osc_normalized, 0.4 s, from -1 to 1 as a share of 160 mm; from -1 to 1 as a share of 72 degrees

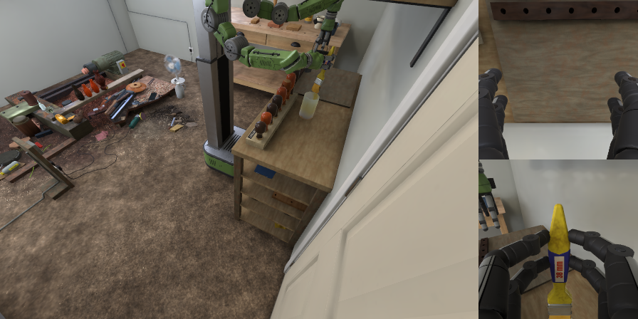R 572 -56 1124, 46 88 -15, 89 -46 0, 17, tips 19 -15 146, 18 18 146, -18 18 146, -18 -16 146. L 478 324 1051, 0 0 -100, 2 100 0, 126, tips 19 74 147, 18 -74 147, -18 -74 147, -18 74 147. Base. Camera 676 -1139 1514, -31 59 -75, 88 48 1

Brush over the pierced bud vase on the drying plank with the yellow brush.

[-0.015, -0.053, -0.319, -0.001, 0.001, -0.008, 0.96, 0.000, 0.000, 0.000, 0.000, 0.000, 0.000, 0.000, 0.000, 0.000, 0.000, 0.000, 0.000, 0.000, 0.000, 0.000, 0.000, 0.000, 0.000, -1.00, 0.000, 0.000, 0.000, 0.000, 0.000, 0.000, 0.000, 0.000, 0.000, 0.000, 0.000, 0.000, 0.000, 0.000, 0.000]
